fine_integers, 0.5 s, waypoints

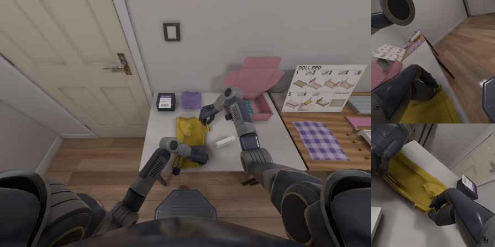R 530 -127 855, -1 -11 -99, 4 99 -11, 0, tips 16 42 123, 21 58 126, 4 55 125, -13 52 122, -28 54 110. L 311 -79 805, -1 -17 -98, 3 98 -17, 0, tips 13 -47 122, 21 -53 125, 4 -53 125, -13 -48 121, -28 -50 109. Base. Head 0 56. Camera 104 -1 1486, 56 0 -83, 0 -100 0
52999,-12655,85481,-595,-31314,1673,0,1608,4226,12315,2137,5752,12573,413,5525,12465,-1258,5167,12152,-2803,5373,10951,31085,-7948,80535,-459,-31243,2739,0,1317,-4675,12227,2143,-5253,12516,386,-5260,12483,-1289,-4792,12141,-2763,-4983,10911,0,0,0,-3,9781

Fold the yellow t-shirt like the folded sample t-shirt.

53114,-8603,86374,-346,-31128,3754,0,1598,5024,12074,2085,5044,12343,428,5354,12392,-1258,5068,12152,-2703,5273,10951,31097,-7459,80918,-249,-30880,5258,0,1606,-5154,12084,2047,-4547,12239,410,-5023,12366,-1290,-4694,12142,-2763,-4883,10911,-4,-13,-1,-4,9781
